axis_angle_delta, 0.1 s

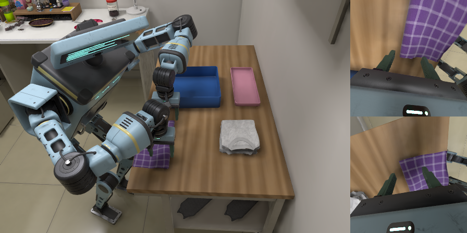R 494 -132 66, 1 0 -100, -94 -33 -1, 69. L 424 65 65, 0 0 -100, -94 -33 0, 69. Base. Camera 871 -722 874, -34 66 -67, 91 42 -5

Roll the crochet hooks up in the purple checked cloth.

right position: 0.2 -0.1 -0.8; rotation: 0.39 -0.91 0.16 0.1
left position: 0.1 0.3 -0.8
base: 0.0 0.0 0.0
